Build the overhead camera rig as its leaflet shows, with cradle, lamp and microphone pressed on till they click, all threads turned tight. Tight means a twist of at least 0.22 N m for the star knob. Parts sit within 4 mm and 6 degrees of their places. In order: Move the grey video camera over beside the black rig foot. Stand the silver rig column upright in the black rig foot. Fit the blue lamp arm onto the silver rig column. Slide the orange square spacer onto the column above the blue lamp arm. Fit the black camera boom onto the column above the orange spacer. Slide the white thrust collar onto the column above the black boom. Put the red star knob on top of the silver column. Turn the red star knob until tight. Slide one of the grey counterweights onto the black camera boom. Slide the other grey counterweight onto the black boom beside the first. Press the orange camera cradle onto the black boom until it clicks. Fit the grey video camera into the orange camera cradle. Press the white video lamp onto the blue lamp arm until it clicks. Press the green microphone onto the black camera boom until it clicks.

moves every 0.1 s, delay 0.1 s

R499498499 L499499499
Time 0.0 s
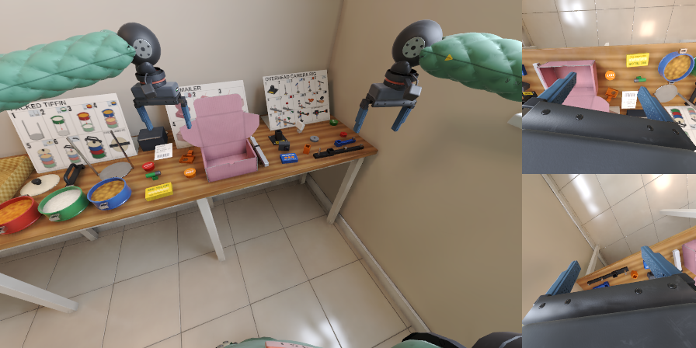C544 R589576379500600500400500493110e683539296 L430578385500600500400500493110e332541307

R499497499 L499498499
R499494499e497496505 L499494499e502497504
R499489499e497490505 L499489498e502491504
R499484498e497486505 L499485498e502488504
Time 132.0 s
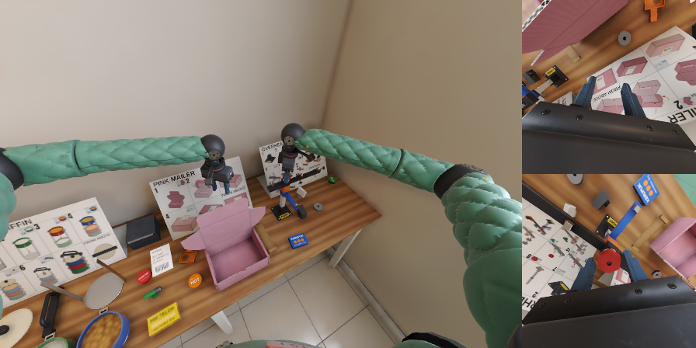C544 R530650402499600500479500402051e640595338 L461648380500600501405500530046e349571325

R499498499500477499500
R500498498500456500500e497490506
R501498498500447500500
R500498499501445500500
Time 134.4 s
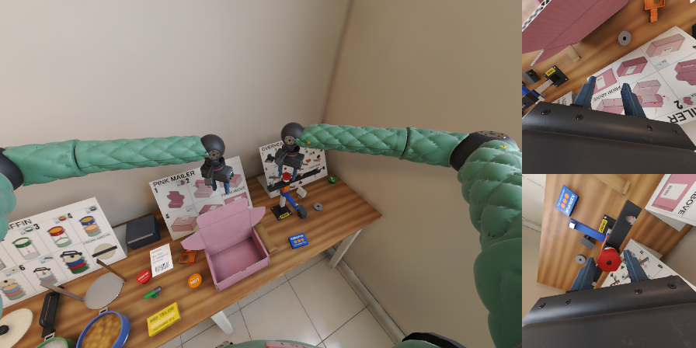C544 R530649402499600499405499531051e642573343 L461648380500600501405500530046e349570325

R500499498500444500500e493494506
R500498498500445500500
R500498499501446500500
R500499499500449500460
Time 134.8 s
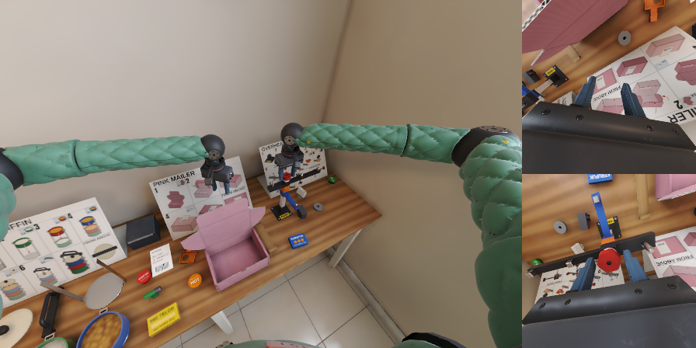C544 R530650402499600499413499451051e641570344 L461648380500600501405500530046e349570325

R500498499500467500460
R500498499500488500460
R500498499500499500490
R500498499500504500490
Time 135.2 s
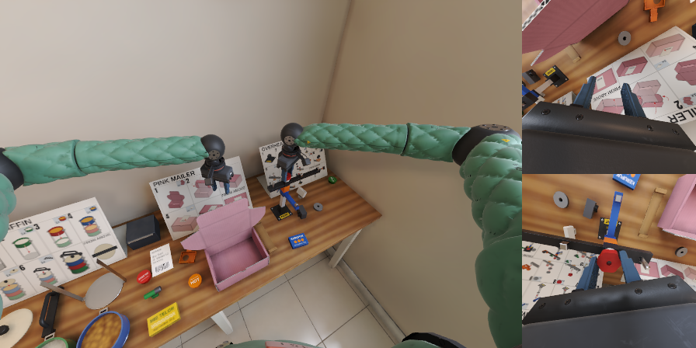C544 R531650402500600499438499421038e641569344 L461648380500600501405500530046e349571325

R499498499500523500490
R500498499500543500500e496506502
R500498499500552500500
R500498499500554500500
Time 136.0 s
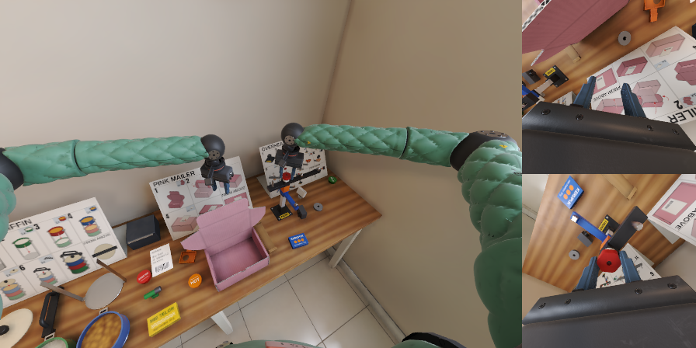C544 R530650402498600499406499534038e641573343 L461648380500600501405500530046e349570325

R501499498500553499500
R501499498500555499500e494507503
R501499499499555499500
R501499499499555499500
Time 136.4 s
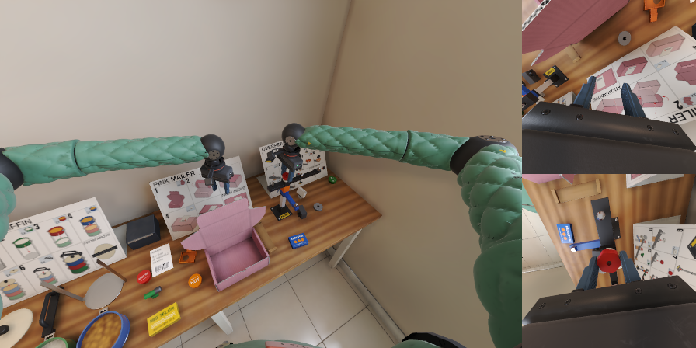C544 R530650402497600500460499592038e642575342 L461648380500600501405500530046e349570325

R501499498499553498500
R500499498499553499500
R500499498499545499500
R500499499499525500500
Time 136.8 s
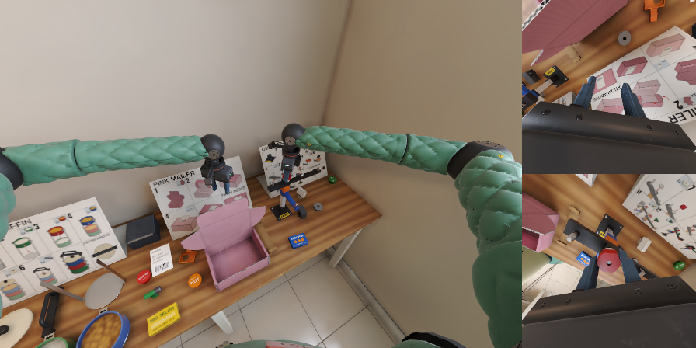C544 R530650402498600501537500593038e642579342 L461648380500600501405500530046e349570325

hold
hold
R500499498500522500500e493503504
R500499498499544500500
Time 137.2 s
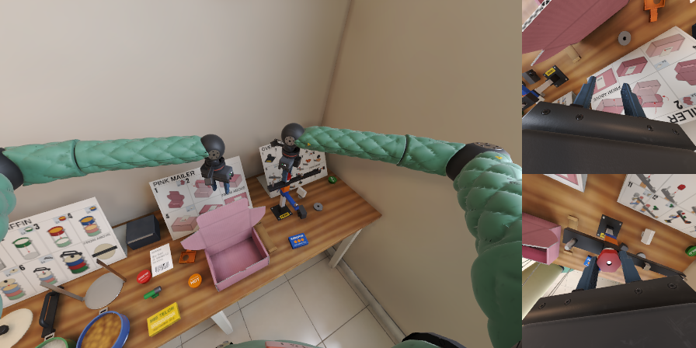C544 R530650402498600500553500585038e642580342 L461648380500600501405500530046e349570325

R500499499499551500500
R500499499499552500500
R500499498500553499500
R500499498500553499500e494509502
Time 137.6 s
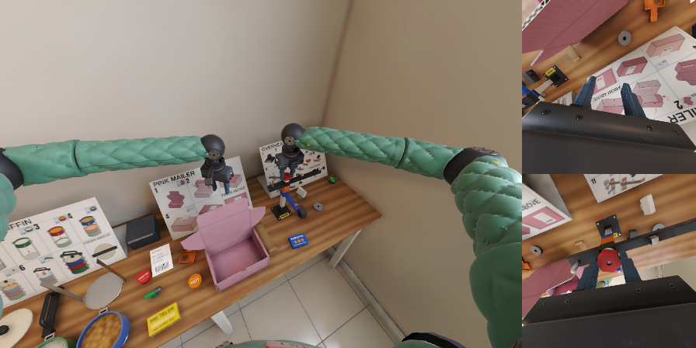C544 R530650402499600500597501525038e642583341 L461648380500600501405500530046e349570325

R501499498500552500500
R501499499500551500500
R502499500500532499500
R501499500500512499500
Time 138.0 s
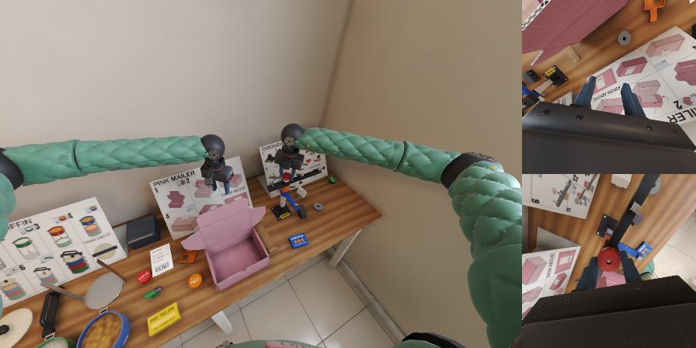C544 R530650402499600501589501455038e642587340 L461648380500600501405500530046e349570325

hold
R502499499
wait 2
R502499499500498500500
R502499499500495500500
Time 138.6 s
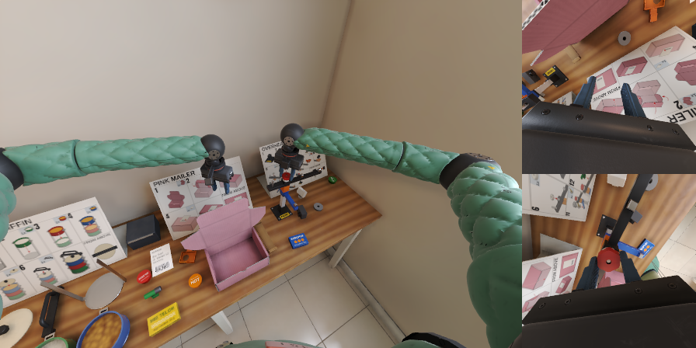C544 R530650402499600501588501452038e642587340 L461648380500600501405500530046e349570325

R502499499500496500500
hold
hold
R500499499500499499518
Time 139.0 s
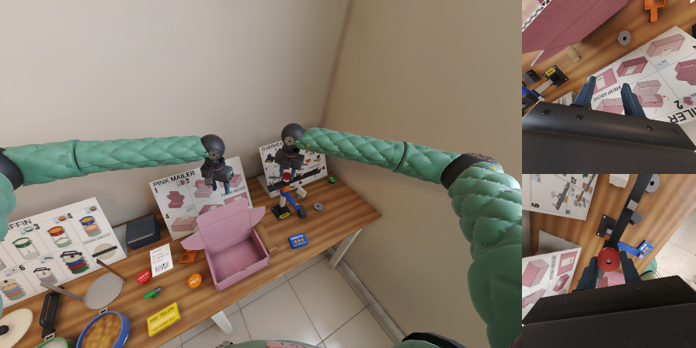C544 R530650402498600501590502456038e642587340 L461648380500600501405500530046e349570325

hold
hold
hold
hold
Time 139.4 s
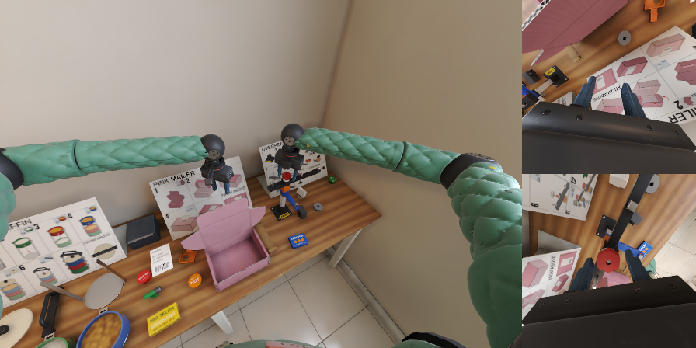C544 R530650402499600500590501457056e641587340 L461648380500600501405500530046e349570325

hold
R500497498
R500495499
R500490499
R500485499
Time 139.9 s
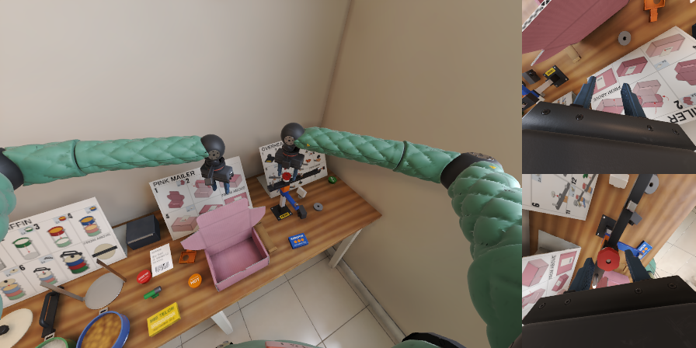C544 R530649402499600500590501457056e642587340 L461648380500600501405500530046e349570325

R500477498
R501471498
R504468495e501486503
R509469491
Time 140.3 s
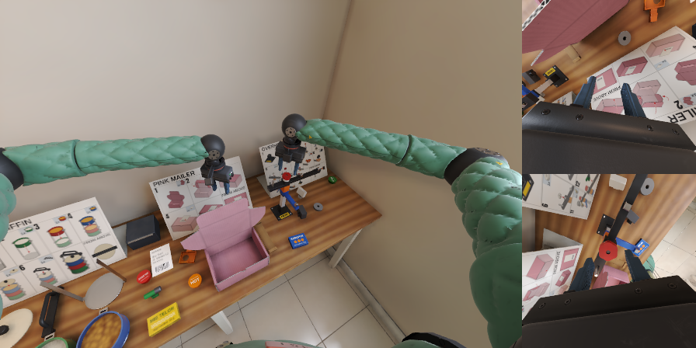C544 R531639401499600501590501457056e642583340 L461648380500600501405500530046e349570325

R516480485500501500500
R524492479
R532507473499501500500
R537518468499502500500
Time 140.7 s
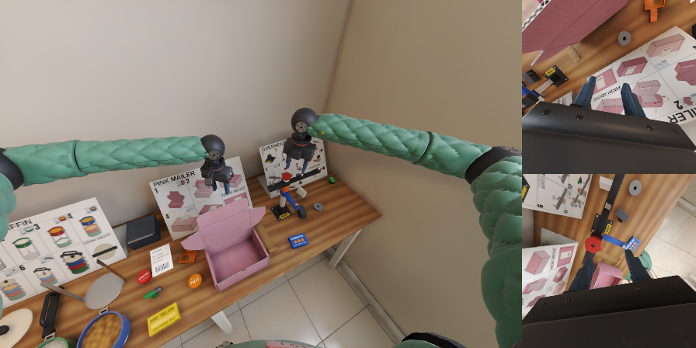C544 R539633394499600501590501456056e650579336 L461648380500600501405500530046e349571325

R539525465
R541529464500502499500
R541529464
R541530464500501500512e529499461
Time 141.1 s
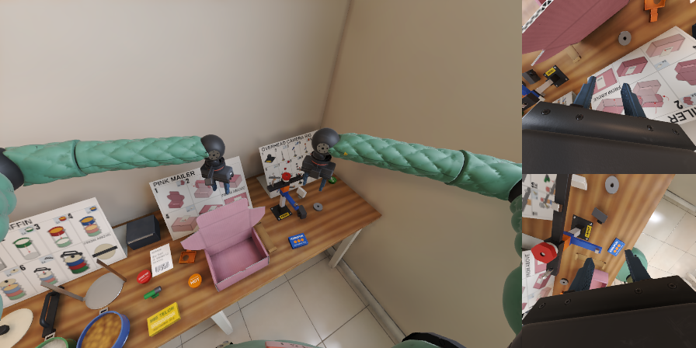C544 R556645380500600500589500454056e664581320 L461648380500600501405500530046e349571325

R537529470500502500500
R535531476
R528532490499501500500
R522533504499502500500
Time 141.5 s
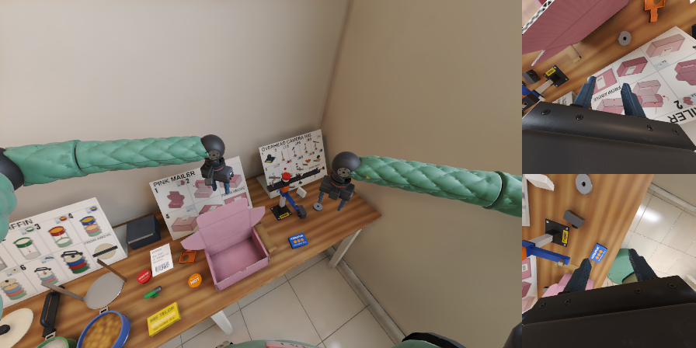C544 R573659369500600500588500452068e677580303 L461648381500600501405500530046e348571326

R515535520 L498500500499500500500
R509536533500502499500
R504535542e479518527 L499499499
R501535547501501500500e475519531
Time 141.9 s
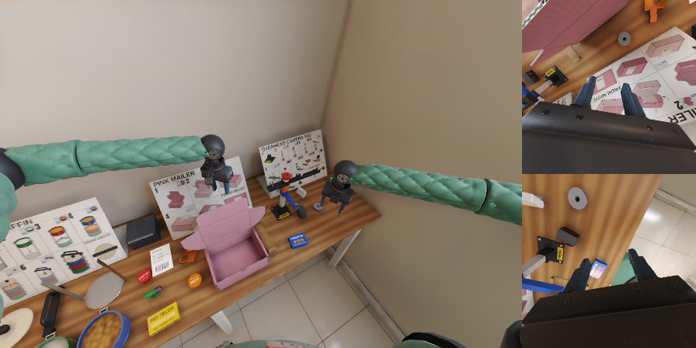C544 R579675379500600499586499449068e675585302 L461648381500600500405500530046e349571326

R500534547501502500500e473521530
R501534544e471522529
R501530538e472520526
R500528532501501499500e474519523
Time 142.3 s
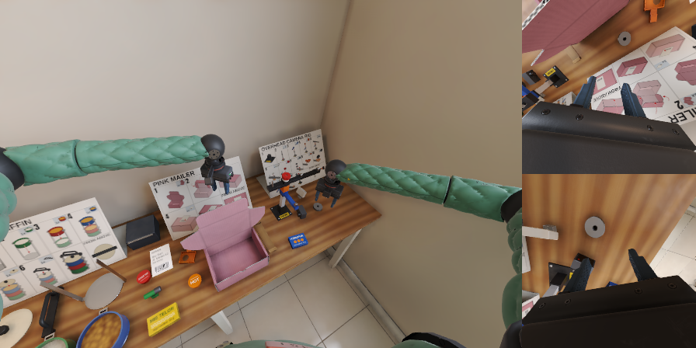C544 R580691399500600499585499448068e666592313 L461648381500600500405500530046e349571325

R499520522
R499514514501501500500
R499507506
R499503501
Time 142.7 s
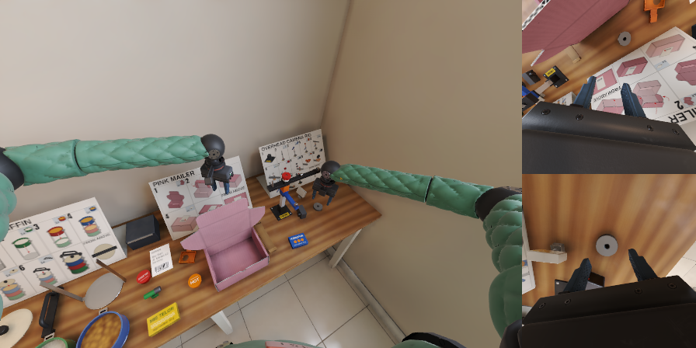C544 R580700408500600499585499447068e659598319 L461648380500600500405500530046e349571325

R499499499
hold
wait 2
R499498500
hold
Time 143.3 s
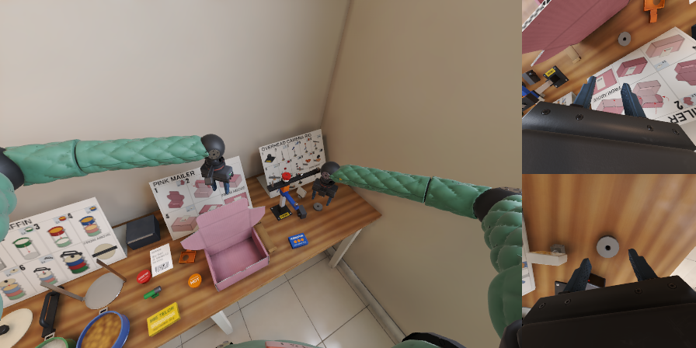C544 R580701408500600499584500447068e658598319 L461648381500600500405500530046e349571325

hold
R499498499
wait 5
R499499499
R499501499
R499506499
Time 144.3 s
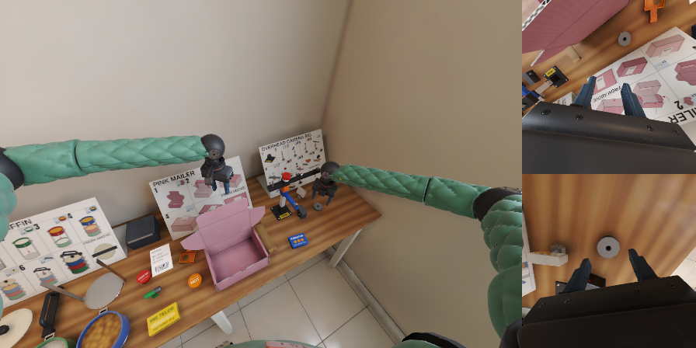C544 R580701408500600499584500447068e658598319 L461648380500600500405500530046e349571325

R498510500501500500500
R498515500
R499518499
R499518499
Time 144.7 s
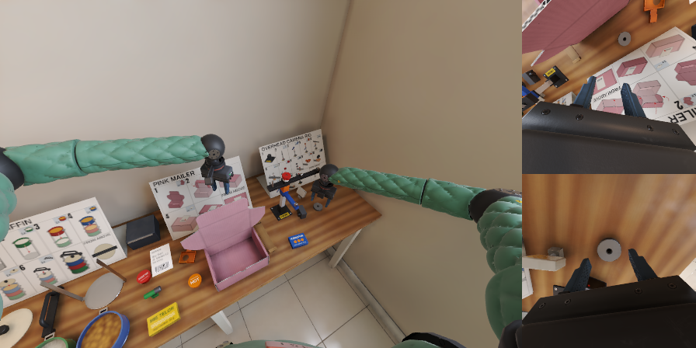C544 R580706409500600500585500447068e657601320 L461648381500600500405500530046e349571325

R500515499
R500511499
R499507498
R499503499
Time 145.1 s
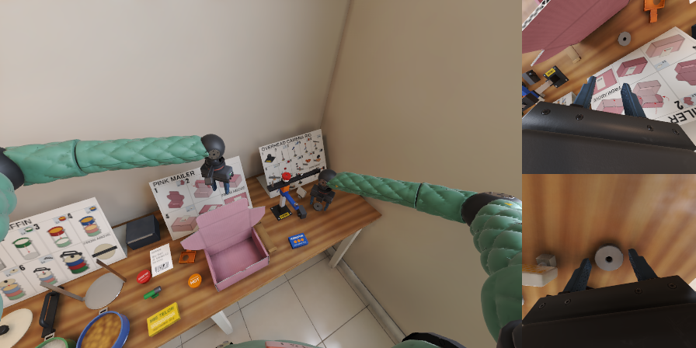C544 R580713409500600500584500446068e654604320 L461648380500600500405500530046e349571325

R499501499
hold
R500499499500500500460
R500498499500500500460
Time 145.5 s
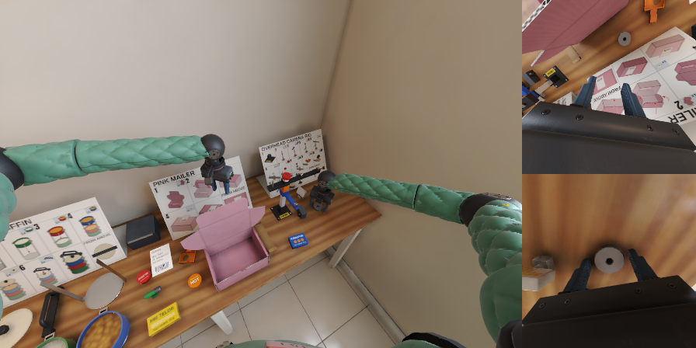C544 R580715409500600500584500447068e654605320 L461648380500600500405500530046e349571325

R499498499500500500460
R499498499500500500460
R499498499500500500490
R499498499500500499490
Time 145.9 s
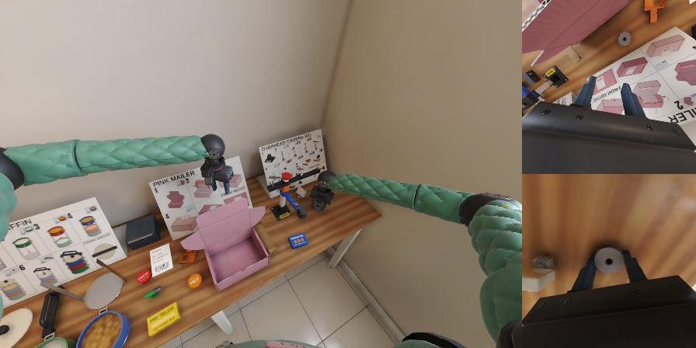C544 R580715409500600500584500447048e654605320 L461648380500600500405500530046e349571325

R499498499500500500490
hold
hold
hold
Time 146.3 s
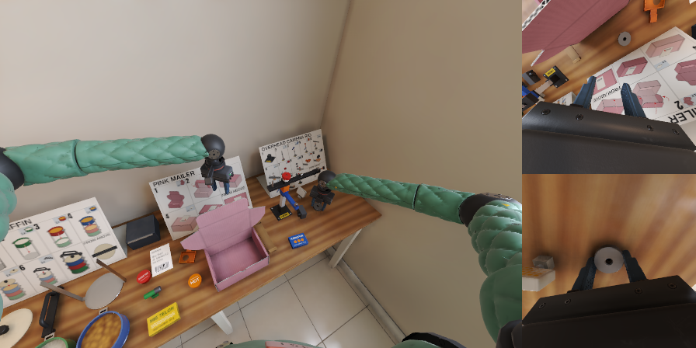C544 R580715409500600500584500447048e654605320 L461648380500600500405500530046e349571325

hold
R500497499
R500495499
R499489499
R499481499
R499471499e501489505
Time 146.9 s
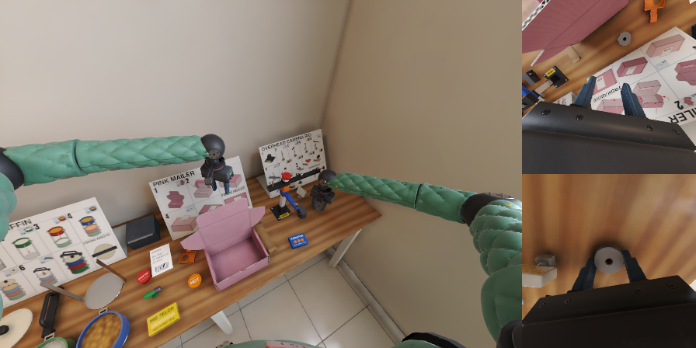C544 R580713408500600500584500446048e655604320 L461648380500600500405500530046e349571325

R499461499
R500450499
R498446498
R496439499500499499500
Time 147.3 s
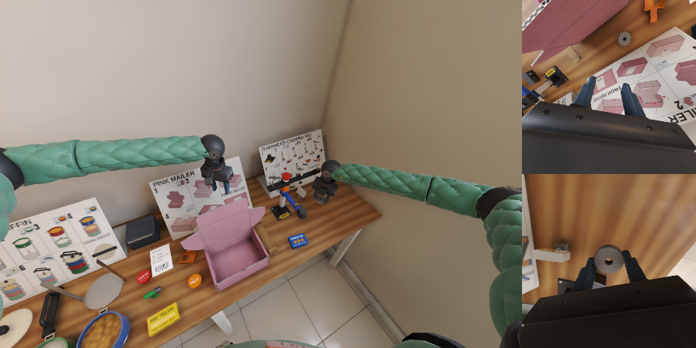C544 R580695408500600500584500446048e659597319 L461648380500600500405500530046e349571325

R492440497500497499500e503480506
R486439496500496500500e501479508
R480440495500494500500e497482511
R474443493499492500500e493486514
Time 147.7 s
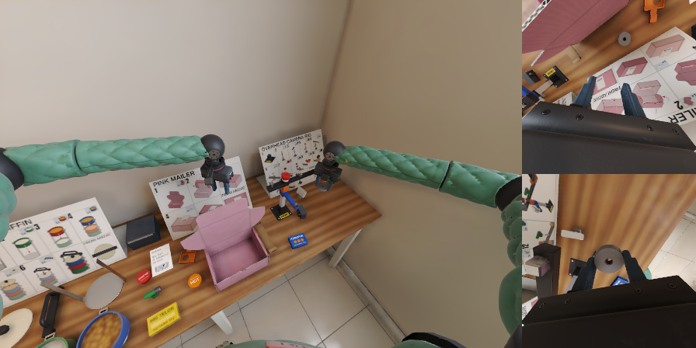C544 R575669407500600501587500451048e663587319 L461648380500600500405500530046e349571325

R469447491499490500500e489489517
R464450490500489500500e486489520
R460452489500488501500e483489522
R458461488500488501500
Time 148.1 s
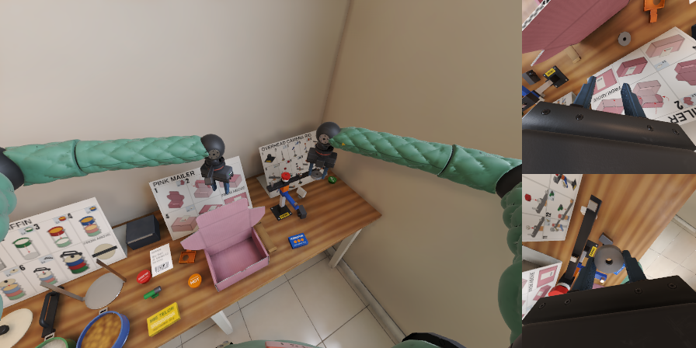C544 R562647404500600501593500464048e661580323 L461648380500600500405500530046e349570325

R454469487500488500500
R452485486499489500500
R449495486500489500500
R454504487500490500500
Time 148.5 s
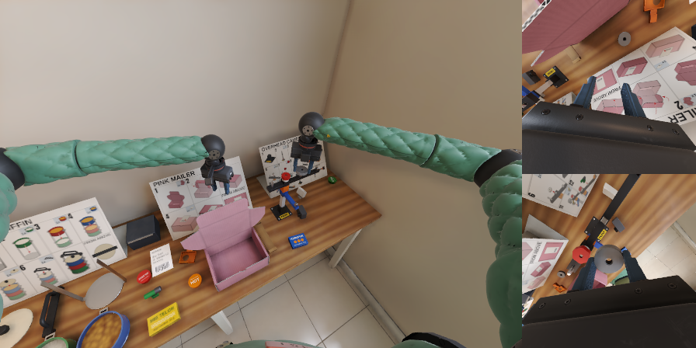C544 R542638398499600500598501481048e653579333 L461648380500600500405500530046e349571325

R459508488500492500500e471509522
R470508491500494501500
R481506494500496501500
R490504495500498500500
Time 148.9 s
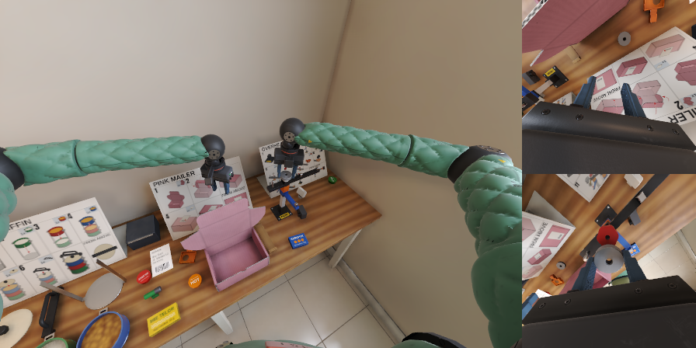C544 R527641394499600500600501493048e643581340 L461648380500600500405500530046e349571325

R496502497
hold
hold
hold
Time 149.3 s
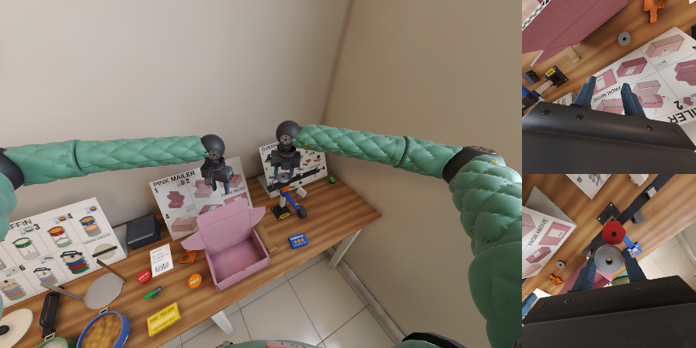C544 R525643394499600500600501494048e641583342 L461648380500600500405500530046e349571325

hold
hold
R501498499
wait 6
R497498498
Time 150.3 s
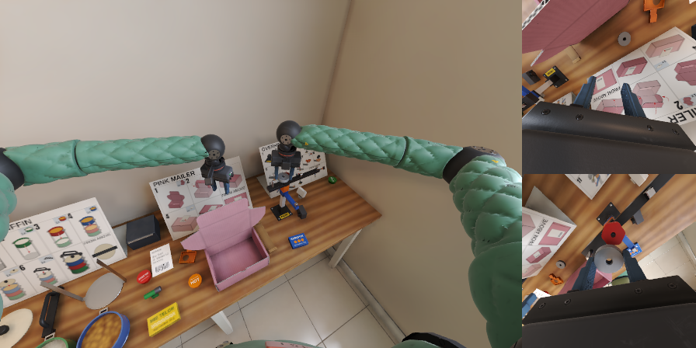C544 R525643394499600500600501493048e641583341 L461648380500600500405500530046e349571325

R493498498
R485499499500500499500
R478499499
R477500499501500499500
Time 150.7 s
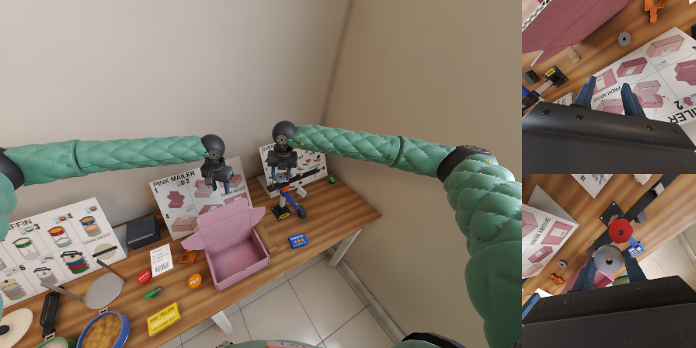C544 R521643394500600500600500493048e638583343 L461648380500600500405500530046e349571325

R482501499501500499500
R489502498
R496502498
R500503499
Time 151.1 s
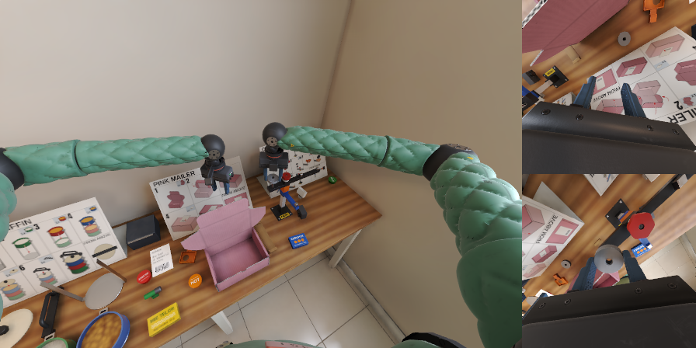C544 R514645393501600500600499493048e632585347 L461648380500600500405500530046e350571325

R501503499
R501503499
R501504499
R501508499
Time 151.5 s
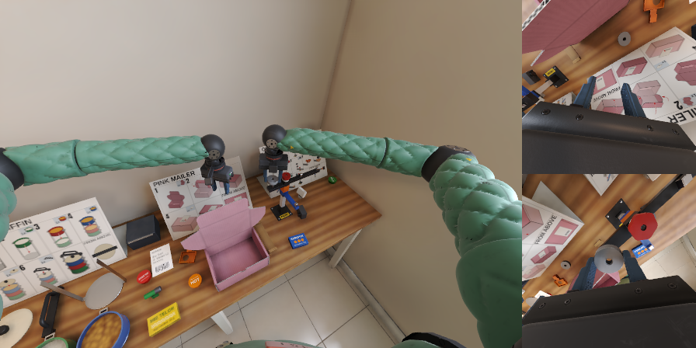C544 R514647394501600500600499493048e631586347 L461648380500600500405500530046e349571325

R500511499
R500513498
R500514498
R501512499
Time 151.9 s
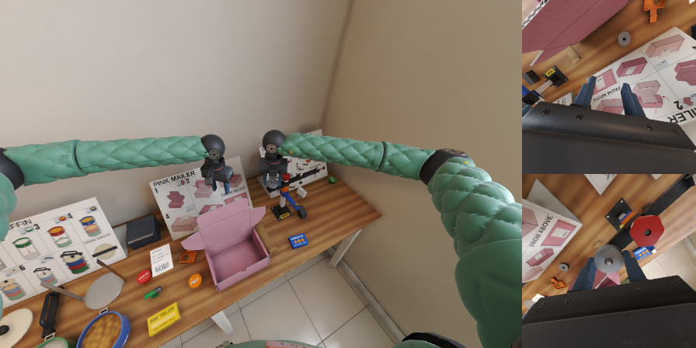C544 R514653393501600500600499493048e631588346 L461648380500600500405500530046e349571325

R501508499
R500503499
R500500499
hold
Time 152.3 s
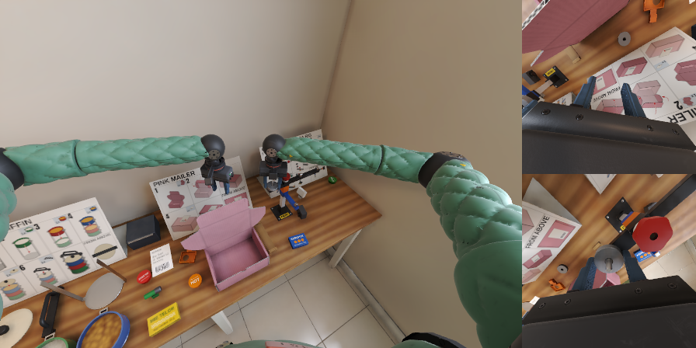C544 R514656394501600500600499493048e631591346 L461648380500600500405500530046e349571325

hold
hold
R501500499500500499518
hold
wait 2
